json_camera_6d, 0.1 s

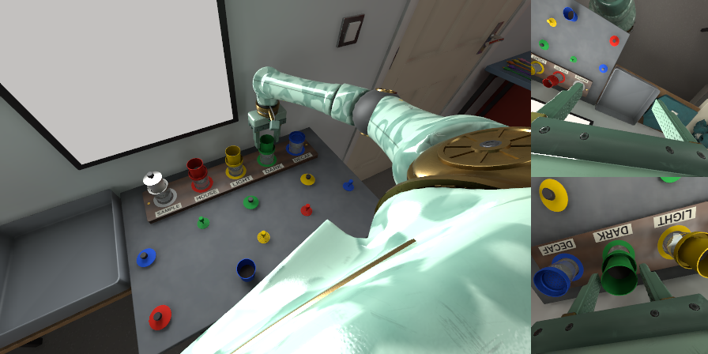R 4 -123 754, -1 61 79, -90 35 -28, 61. L -342 28 182, 0 62 79, -75 52 -41, 110. Base. Head -41 52. Camera 631, 0 -61 -79
{"right": {"position": [0.004, -0.123, 0.754], "rotation": [0.444, 0.712, -0.544, -0.896, 0.345, -0.280], "gripper": 0.061}, "left": {"position": [-0.342, 0.028, 0.182], "rotation": [0.662, 0.589, -0.463, -0.750, 0.522, -0.407], "gripper": 0.110}, "base": [0.000, 0.000, 0.000], "head": [-0.721, 0.910]}

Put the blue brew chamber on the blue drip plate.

{"right": {"position": [0.005, -0.130, 0.744], "rotation": [0.444, 0.712, -0.543, -0.896, 0.344, -0.281], "gripper": 0.061}, "left": {"position": [-0.342, 0.028, 0.182], "rotation": [0.662, 0.590, -0.463, -0.750, 0.522, -0.407], "gripper": 0.110}, "base": [0.000, 0.000, 0.000], "head": [-0.719, 0.910]}
